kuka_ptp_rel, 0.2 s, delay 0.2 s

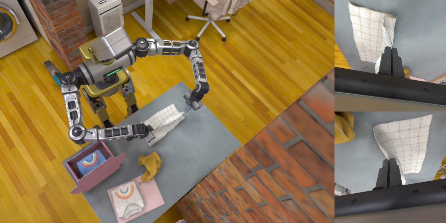R joints 88 22 -86 87 99 -73 -29, 469 13 135, -2 38 -93, -100 -5 0, 2. L joints 80 64 -76 94 105 -84 -60, 458 280 135, 1 -38 -93, 100 1 1, 1. Torso joints 430. Base. Camera 874 -293 1546, -30 30 -90, 57 82 8

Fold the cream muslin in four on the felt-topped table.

R: PTP_REL {A1 -0.53, A2 -2.34, A3 0.41, A4 -6.28, A5 0.26, A6 -0.62, A7 -3.79}
R: GRIP(0.6)
L: PTP_REL {A1 0.60, A2 -3.72, A3 -0.59, A4 -6.31, A5 -0.32, A6 -0.58, A7 -2.56}
L: GRIP(0.0)
